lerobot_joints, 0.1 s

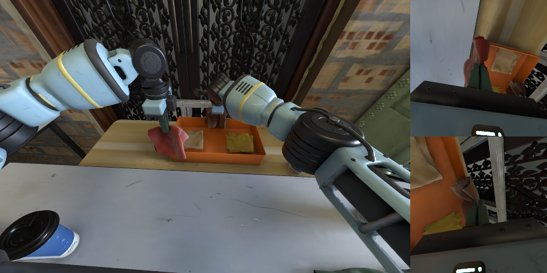R joints 116 -4 -89 38 59 -59 -41, 782 -20 139, 62 1 -78, 78 0 62, 3. L joints 123 31 -80 92 92 -101 151, 545 152 212, 0 1 -100, 100 1 0, 2. Torso joints 360. Base. Head 3 45. Camera 211 4 514, 71 4 -71, 5 -100 0
{"right_j1.pos": 116.2, "right_j2.pos": -3.6, "right_j3.pos": -89.1, "right_j4.pos": 37.5, "right_j5.pos": 58.6, "right_j6.pos": -59.4, "right_j7.pos": -40.6, "right_grip.pos": 2, "left_j1.pos": 123.1, "left_j2.pos": 31.2, "left_j3.pos": -80.3, "left_j4.pos": 91.7, "left_j5.pos": 92.3, "left_j6.pos": -101.3, "left_j7.pos": 151.3, "left_grip.pos": 2, "t1.pos": 360.4, "forward.pos": 0.0, "left.pos": 0.0, "turn_left.pos": 0.0, "pan.pos": 3.1, "tilt.pos": 45.0}

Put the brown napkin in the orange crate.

{"right_j1.pos": 115.5, "right_j2.pos": -3.6, "right_j3.pos": -89.3, "right_j4.pos": 37.6, "right_j5.pos": 58.0, "right_j6.pos": -58.8, "right_j7.pos": -40.2, "right_grip.pos": 0, "left_j1.pos": 123.1, "left_j2.pos": 31.2, "left_j3.pos": -80.3, "left_j4.pos": 91.7, "left_j5.pos": 92.3, "left_j6.pos": -101.3, "left_j7.pos": 151.4, "left_grip.pos": 0, "t1.pos": 360.4, "forward.pos": 0.0, "left.pos": 0.2, "turn_left.pos": 0.0, "pan.pos": 3.1, "tilt.pos": 45.0}
